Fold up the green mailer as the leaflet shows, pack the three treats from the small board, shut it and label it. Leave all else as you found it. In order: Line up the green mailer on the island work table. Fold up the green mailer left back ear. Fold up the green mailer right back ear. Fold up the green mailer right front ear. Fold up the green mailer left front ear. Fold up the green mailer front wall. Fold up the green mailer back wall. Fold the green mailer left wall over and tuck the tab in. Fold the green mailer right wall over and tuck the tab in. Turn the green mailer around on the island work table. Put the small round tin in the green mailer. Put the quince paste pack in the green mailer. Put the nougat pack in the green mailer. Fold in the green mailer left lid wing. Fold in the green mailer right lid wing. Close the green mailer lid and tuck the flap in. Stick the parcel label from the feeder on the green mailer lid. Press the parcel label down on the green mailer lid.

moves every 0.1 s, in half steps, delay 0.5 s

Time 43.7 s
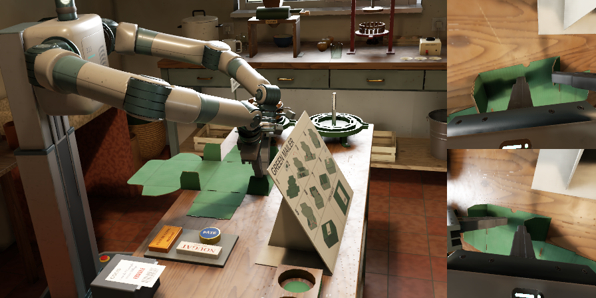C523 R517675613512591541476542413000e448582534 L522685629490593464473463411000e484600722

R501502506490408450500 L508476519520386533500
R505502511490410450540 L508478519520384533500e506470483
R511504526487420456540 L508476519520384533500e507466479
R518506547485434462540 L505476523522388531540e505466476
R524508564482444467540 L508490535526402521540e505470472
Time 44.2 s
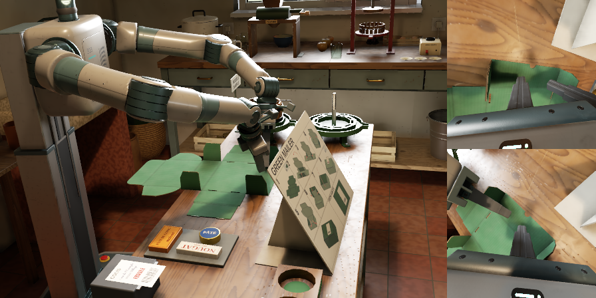C523 R519674616517589543540534415000e448582534 L523679634493594467515468406000e485594727

R526510566482452469540 L512504546529422512540
R518506549487466478523 L511510540524452503540
R509502525 L505506523514478500540
L499500508504494499519
hold
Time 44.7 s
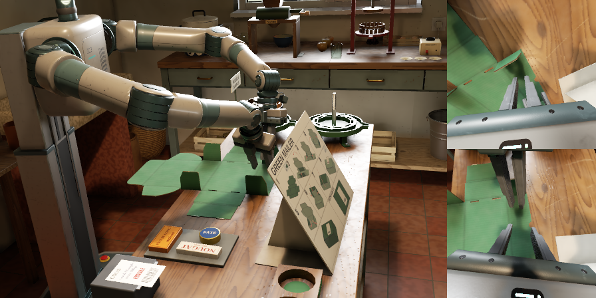C523 R521675621518587546587507451062e448587535 L525674637494597476584492447033e487587725

L498498500500500500500
L498498500
hold
hold
hold
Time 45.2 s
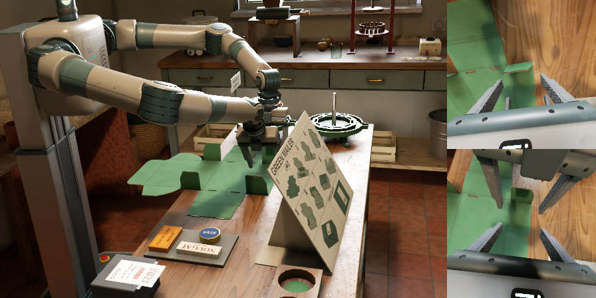C523 R524676628520588543595494469100e454588542 L527676643496599487596500471100e487583722

hold
R496498501
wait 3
R502518532 L504508531
R505538557 L507518555
R505552559 L504526563
R503548537 L495526552
R500532512 L480514532
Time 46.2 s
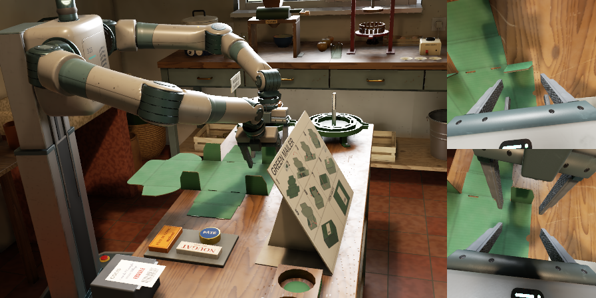C523 R524676628520588543595494468100e454588542 L527676643496599487596500471100e487583722

R498516502 L469498518e499494520
L466480510
L471468508
L466464510
L465460510
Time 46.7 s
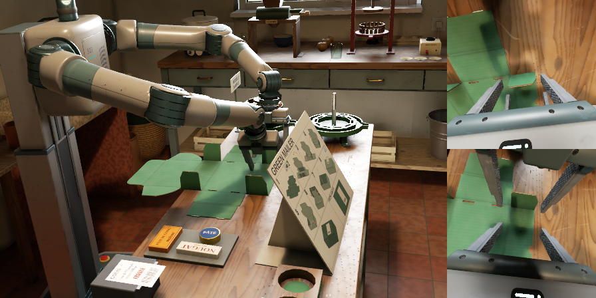C523 R525683636520588543595494469100e457593549 L528679651496599487596500471100e486585728

L458462513
L454466512
L450472514
L448480516e497484520
L446486515e495484524
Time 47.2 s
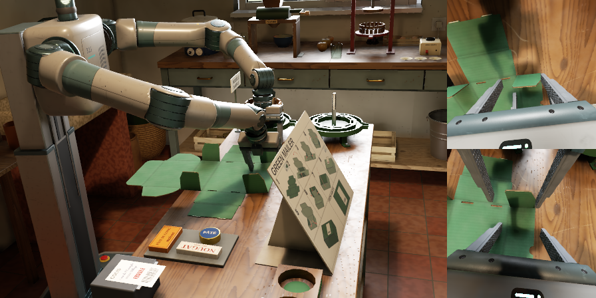C523 R525683636518588544595496469101e457594550 L523676654498599486596498471101e486581734

L443492517e497488520
Re501502504 L443498517
L443504517
L445510517
R502510498 L452516516
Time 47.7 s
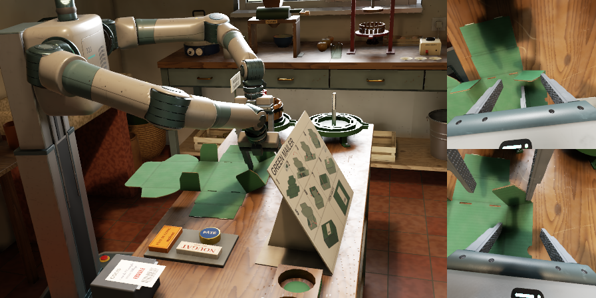C523 R525684637517588544595497469101e457594550 L515668656499599486596497471101e485576741

R496498501 L464516512
R483486506
R460480515500498502500
R437480520503494508460
R445484517503494508460
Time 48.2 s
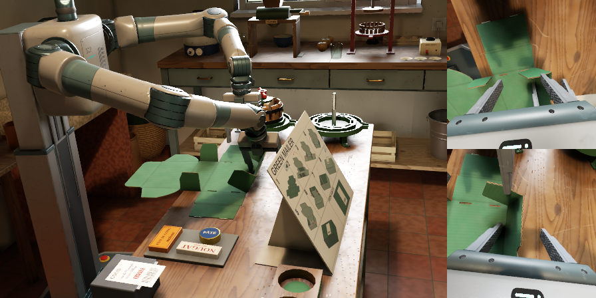C523 R525683637518588544595496469101e457593550 L505666659499599486596497471100e484572746

R465492510501496506460
R485496504500498502460
R494500501500498502460
R496500501500498500469
R498500502500500500500 L496508503
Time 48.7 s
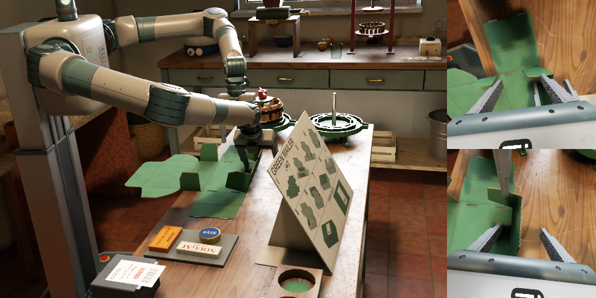C523 R520681638517588544595497470099e457591548 L502666660499599486596497471100e484572748

L492486503
L477462507
R500502500 L448450514
R498504500 L417452522
R498506500 L392470529
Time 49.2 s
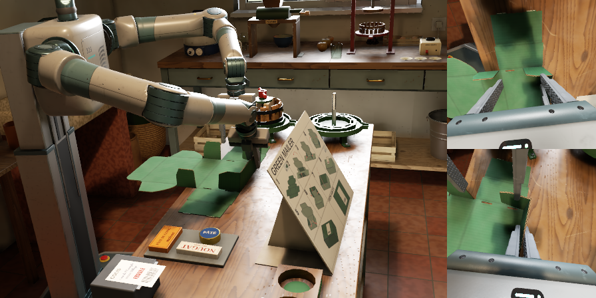C523 R515681640513588545596500472003e456591547 L501667660498599486596498471100e484573748

L385490534e487488537
L406518526
L439534519
L469532508
hold
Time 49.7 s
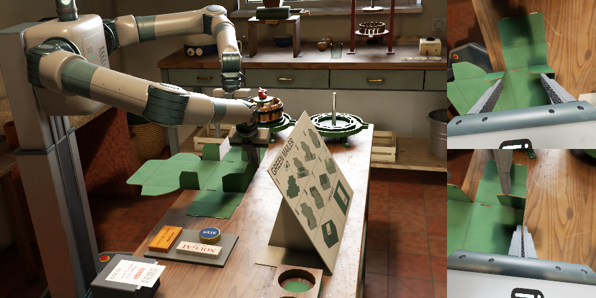C523 R515681640513588545596500472002e456591547 L496662662497599487596500471100e483569751

hold
hold
hold
hold
hold
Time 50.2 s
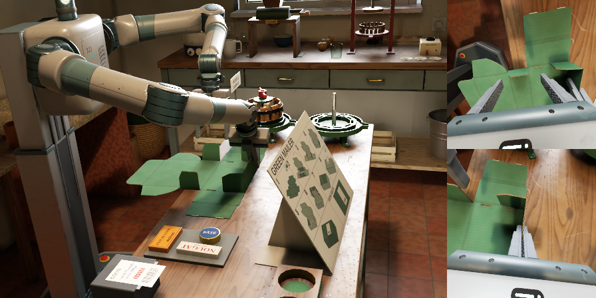C523 R515681640513588545596500472002e456591547 L477664667497599487596499471100e481570756

L498500498
L499500496
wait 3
L496528501
L496560503
L499586504
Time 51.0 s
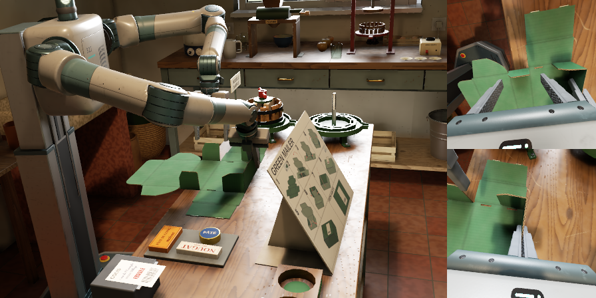C523 R515681640513588545596500472002e456591547 L477665667496599487596500471100e481570756

L508586501
L519558496
L527522491e503514488
L529488492e505486489
Re501506504 L527468491
L532458490
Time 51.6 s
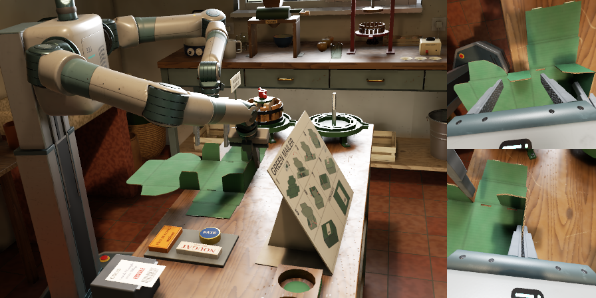C523 R515681640513588545596500472002e456591547 L477673667496599487596500471100e482576755

L536456488
L540460487
L544462487
L550468486
L552474484
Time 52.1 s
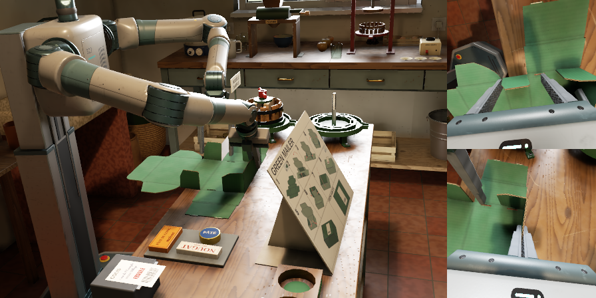C523 R516681639515588544595499470002e456591547 L481678666495599487596501471101e482579753

L554482485
L556488485
L556494485
L554502487
L550508486
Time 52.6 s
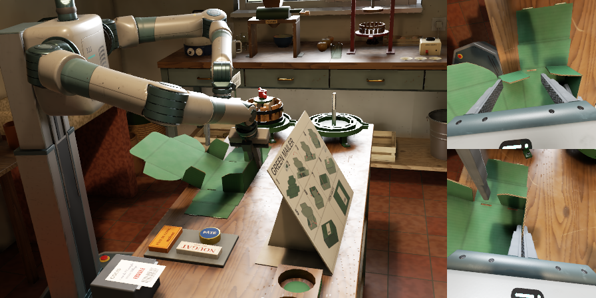C523 R517681639516588544595498469002e456590547 L487670664494599488596502471102e483573751

L544512489499500494479
L531516492
L519514496
L508514499
R490506503500496502527 L506514499
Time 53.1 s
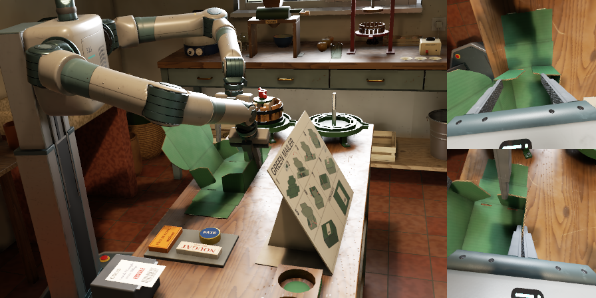C523 R517681639516588544595498469002e456590547 L497666661493599488596503471101e484572748

hold
L504514501
hold
R500494498
R502476488 L498516502500500502500
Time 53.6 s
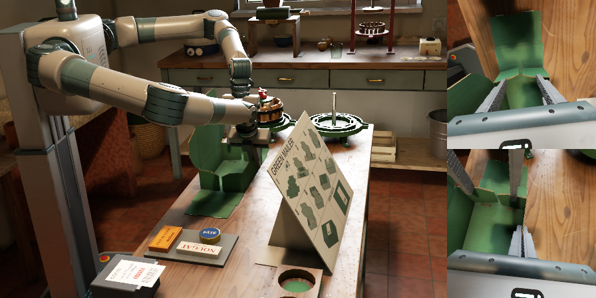C523 R516681639515588545595499470002e456591547 L503668659495599487596501471078e484574745

R499448474
R496414451498504500500
R487392428498512504500e468428437
R466400399492538513500e455412424
R443424378489566523500 Le501508492
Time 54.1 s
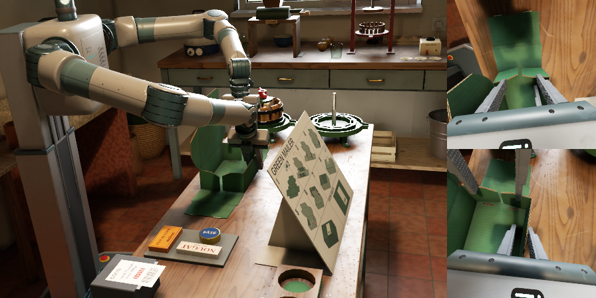C523 R515681640513588545596500471029e456592547 L504668659497599487596499472079e484574746

R422454365486586529500e432428417
R413470358484594530500e427442420
R407488355484598530500e426462428
R407496355482598532500
R409516357482598532500
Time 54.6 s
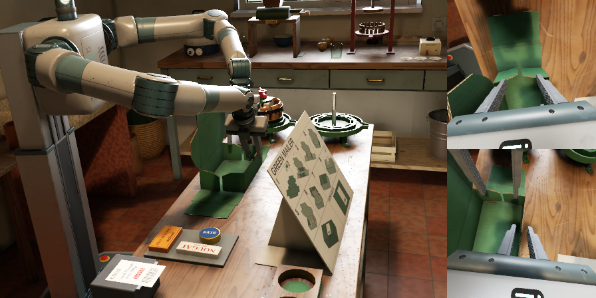C523 R514667631515589544595500467029e451580537 L504668659497599486596499472079e484574746

R413530360482598532470
R417544360482598532500e443506457
R419554363482594530500e448512463
R427572374487576525500e450522465
R439586392490554519500
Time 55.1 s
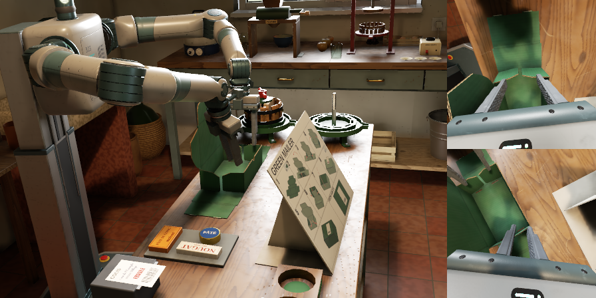C523 R496659600518596522551510415029e436567520 L504668659497599486596499472079e484574746

R457592424
R477584459495512505500
R490556485
hold
R500508500
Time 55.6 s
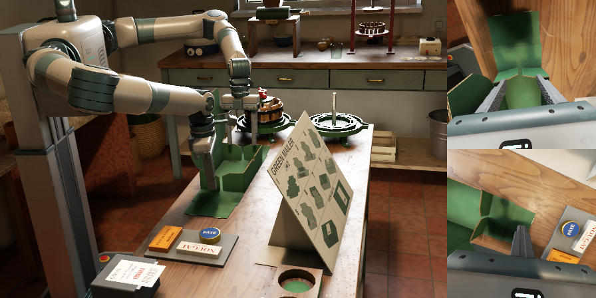C523 R479667571505600503484504401000e423569511 L504668659497599487596499472079e484574746

hold
hold
hold
hold
hold
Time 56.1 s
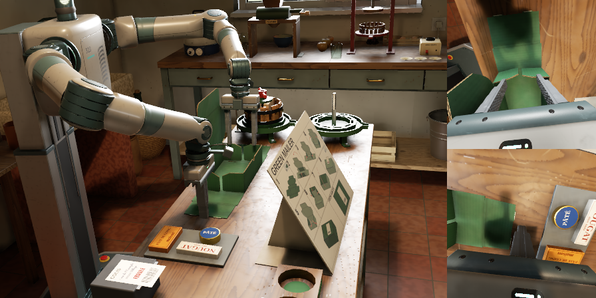C523 R473683561500600500472500404000e419576509 L504668659497599487596499472079e484574746

R502500502
R504500502
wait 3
R495514509500512500500
R492526519500522500500
R494526530500522500500
R502514532
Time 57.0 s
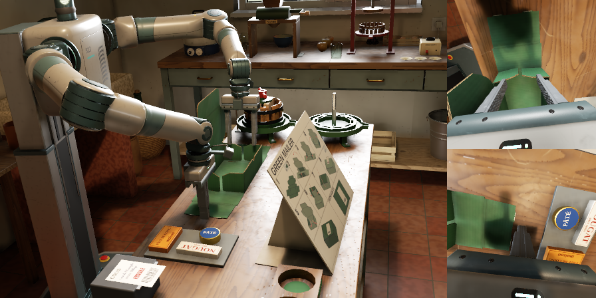C523 R474683561500600500472500404000e420576509 L504668659497599487596499472079e484574746

R507502527
R506502519502500502500
R502494512506500515500e521494513
R502484512513500528500e528490518
R504474513522500537500e530494520
R506462513532498536500e517502512
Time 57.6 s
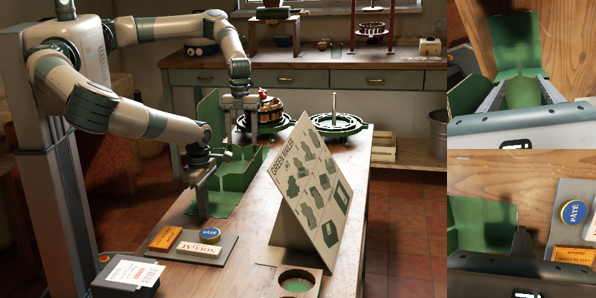C523 R473686564500600500463500407000e422578510 L504668659497599487596499472079e484574746

R508452517541488525500e500504500
R507444521547480512500 L496516501
R511436528545478498500
R514428536540484487500
R518426551535496480500
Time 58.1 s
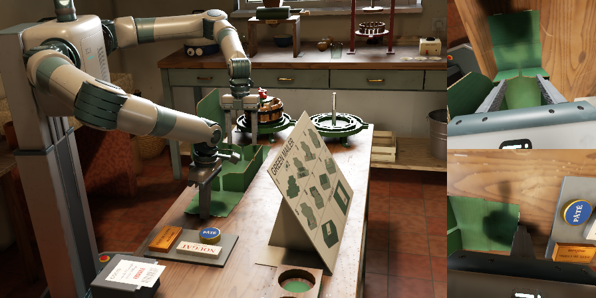C523 R473685565487599504462499408000e426577513 L504668659497599487596499472079e484574746

R520426563531506476500
R521438569529512475500
R521450569527514477530
R521470569525512477500
R523488571521510478540
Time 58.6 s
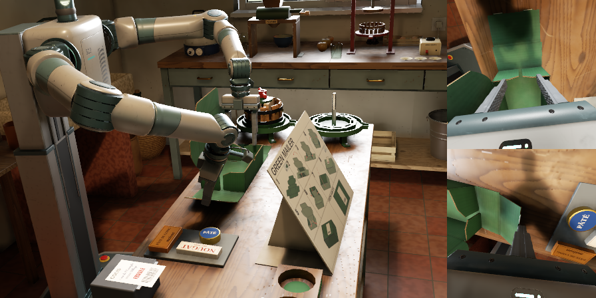C523 R475674569476593529472522407000e423578511 L505668659497599487596499472079e484574746

R523506575518506482530
R523522575516504486540
R523536575513502492500e537526523
R523542571509502495508
R521528569500500500500
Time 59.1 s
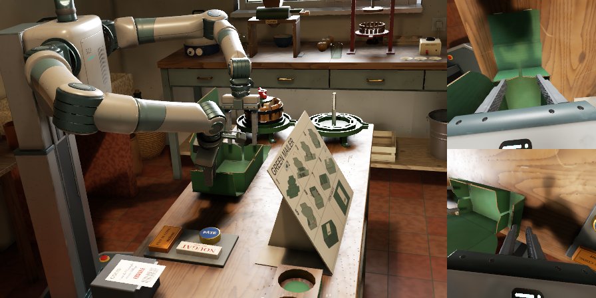C523 R479662582494588548472545415030e415577506 L504668659497599487596499472079e484574746

R521508569492500503485
R520492567481498506500
R519494561475498509484
R513512544465496520500
R507532525460492533494
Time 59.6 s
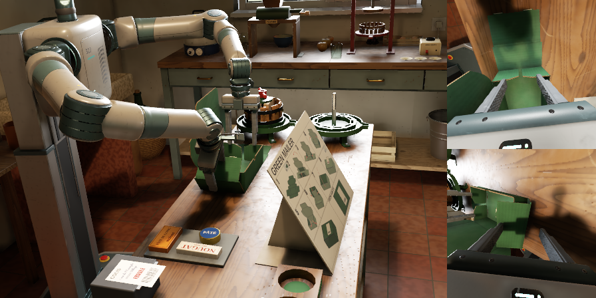C523 R484666597505582557474556422095e419582509 L505668659497599487596499472079e484574746

R503546508456490547500
R498554498457490557490
R497550492462492558500
R495546489471494557489
R496532487485496553500
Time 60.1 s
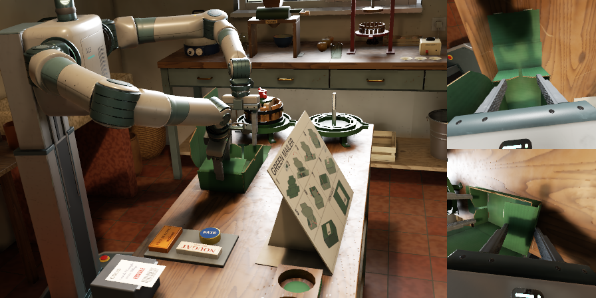C523 R488668610500588547472545415069e435579519 L505668659497599487596499472079e484574746

R495520491496498544500
R494508487502498531500
R492502485502498514477
R492500483
R492498481500500500490
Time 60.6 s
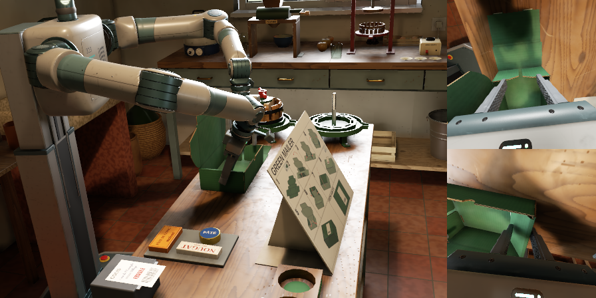C523 R488677609463591520468508406042e456581544 L505668659497599486596499472079e484574746

R492498481498500500490
R494496483496500501490
R496496487496500501490
R497496492496500501492
R499498496496500499494
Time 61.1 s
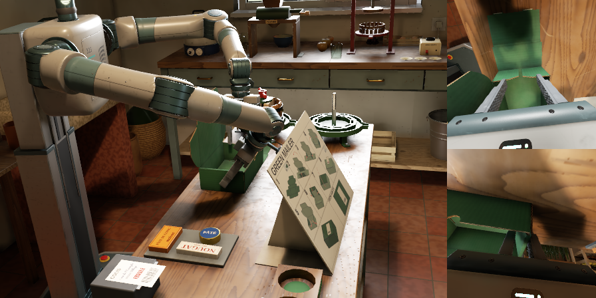C523 R488679608445581520468501405025e460588553 L505668659497599486596499472079e484574746

R499498496496498499495
R499498496498498500495
R499500496498498500495
hold
hold
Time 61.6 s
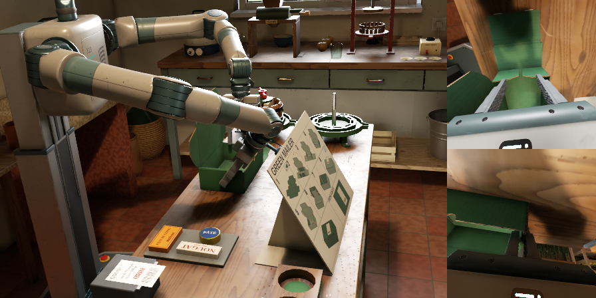C523 R487679606444581520468501405010e459588551 L505668659497599486596499472079e484574746

hold
L496514501
R500498498 L498498498
L499480490
L496454471500504500500
R498498500500500498500 L486434448500512498460e509464457
L471438428497542494460e509468443
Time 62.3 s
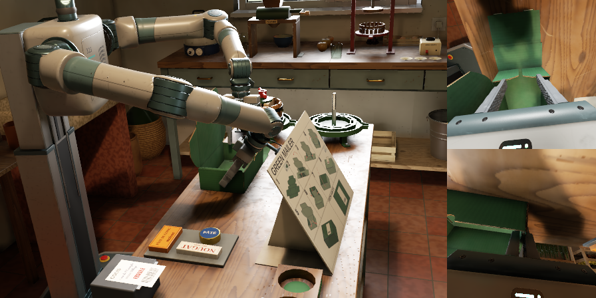C523 R487679605444581519468500405008e459588552 L505668659497599486596499472079e484574746

L457458412495574489460e511480429
R496500499e503506504 L445480406494600487460e510500425
L444484402494610485462e510508423
L444486402494612485500e508510420
L442492404492612483500e505508412
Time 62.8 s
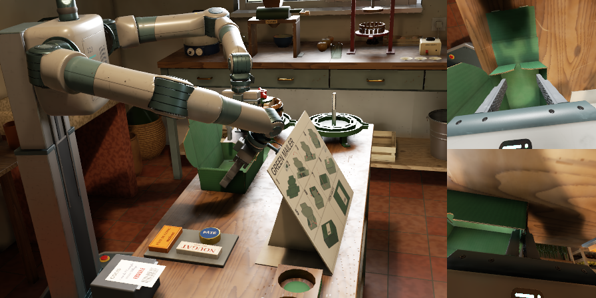C523 R487679605444581518469500405008e459587552 L504661654496599487595499468062e485571743

L444498404492612485500
L446504402492610485500
L450520403492604485500
L451532407494592487500
L459534422495562489500e491532424
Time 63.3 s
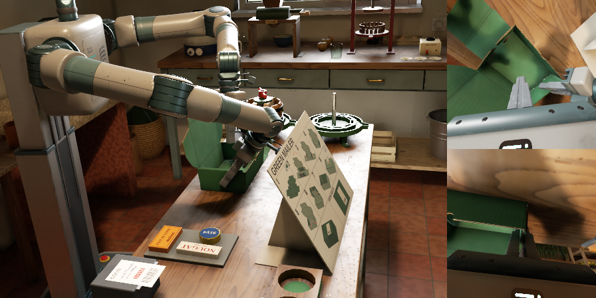C523 R487679605444581518469500405008e459586551 L493656634496599485550489414000e487568728

L469530442497532494500e492524438
L482518465
L490510487498502500500
L496500498
hold
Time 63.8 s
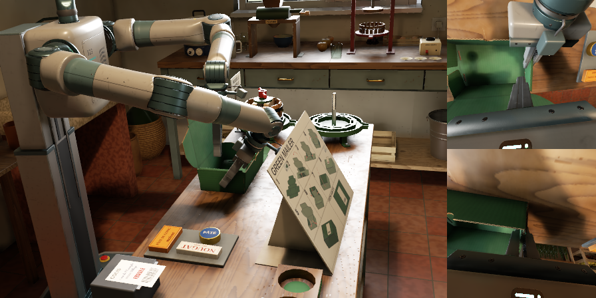C523 R487679605445581519469500405008e459587551 L484659615495599484483483403000e487573709

hold
hold
hold
hold
R496496501 L498498504
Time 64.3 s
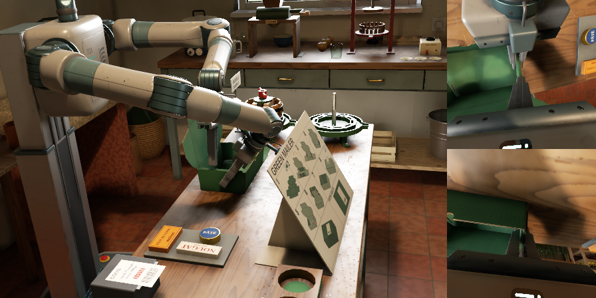C523 R487679605444581519469500405008e459587551 L480663607495599484469483407000e486576701

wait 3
R498498504500500500508 L498512504
L498524502
L498534504
R498498502 L500534502
L498532504
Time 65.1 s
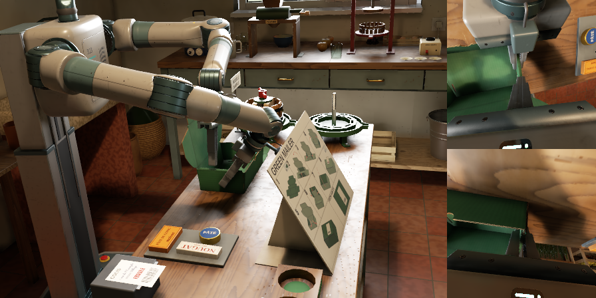C523 R487679605445581518469500405008e459586551 L480663608495598484469483406000e486576701

R498496502500500500508 L498538504
L498540504
L498542504
L498542504
R498496502500500500510 L498542504
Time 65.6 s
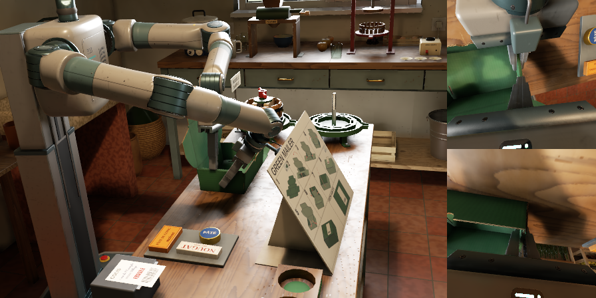C523 R487679605444581519468500405009e459587551 L480666607495598483469482407000e486578701

R498496502500500500503 L498544504
hold
L498546504
hold
L498548504
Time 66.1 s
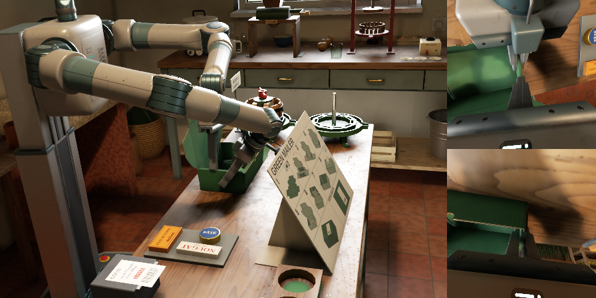C523 R486679605444581519468500405019e459587551 L480666608494598482469481407000e486579701

hold
hold
hold
R502500498
R504502497
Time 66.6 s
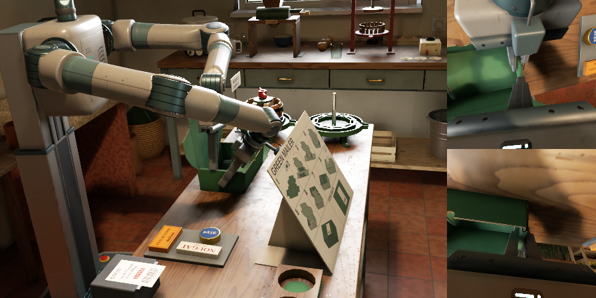C523 R486679605444581519468500405012e459587551 L480667608494598482469481407000e486579701

hold
hold
hold
hold
hold
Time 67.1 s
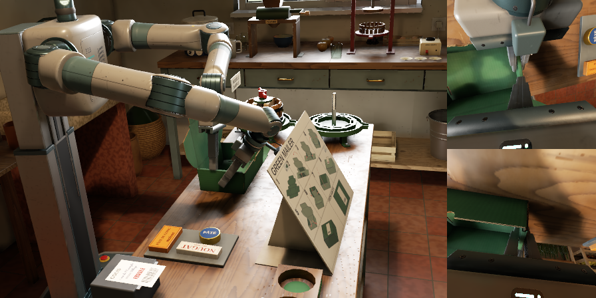C523 R486679605444581519468500405012e459587551 L480667608494598482469481407000e486580701

hold
hold
hold
hold
hold
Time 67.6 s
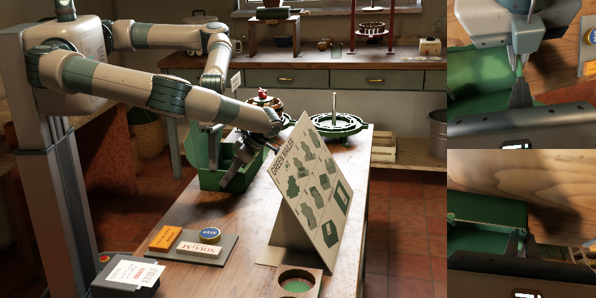C523 R487679605444581519468500405012e460587552 L480667608494598482469481407000e486580701

hold
hold
hold
hold
hold
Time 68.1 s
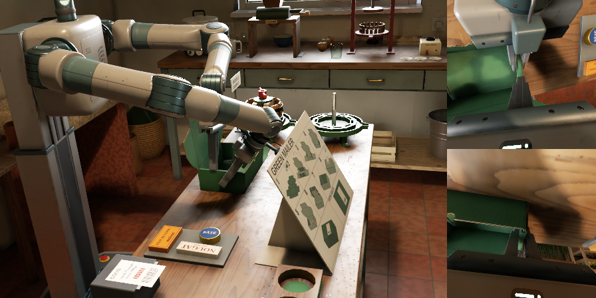C523 R487679605444581519468500405012e460587552 L480667608494598482469481407000e486580701

R500500498500500500487 L501518510
L507488523504500499500e503482510
L522446551506500497500e508450535
R500500498 L538408583511500495500e509426560
L546400615511500495500e509424592
R494500501 L548426643513500496500e504438609
